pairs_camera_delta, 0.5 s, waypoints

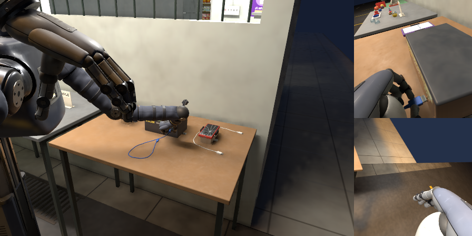R -132 -11 351, -2 91 41, 98 -5 17, 96, tips 15 -12 123, 21 106 124, 4 106 125, -13 107 122, -28 104 102. L -42 79 1363, 14 67 73, 93 17 -33, 4, tips 19 -33 107, 18 -59 108, 6 -45 62, -10 -43 56, -22 -42 51. Base. Camera 675, 2 -91 -41

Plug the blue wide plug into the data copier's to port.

R: position x=+0 y=+0 z=+0 thumb thumb_x=+0 thumb_y=+0 thumb_z=+0 index index_x=+0 index_y=+0 index_z=+0 | L: position x=+3 y=-2 z=+5 rotation rx=+0.0 ry=+0.1 rz=+0.0 grip=-4 thumb thumb_x=+0 thumb_y=-20 thumb_z=-12 index index_x=+4 index_y=+20 index_z=-14 middle middle_x=+0 middle_y=+0 middle_z=+0 ring ring_x=-1 ring_y=+0 ring_z=+1 little little_x=+0 little_y=+0 little_z=+0 | base forward=+0 left=+0 turn_left=+0.0
